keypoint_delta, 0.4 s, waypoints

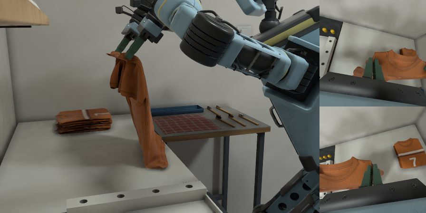R -158 100 1293, -58 79 -21, -30 4 95, 4. L -95 88 1072, -63 78 -1, -16 -12 98, 4. Base. Camera 1251, 0 23 97, 100 1 0

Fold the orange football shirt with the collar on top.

R474534495491494506494493498 L472536500496497482496495491
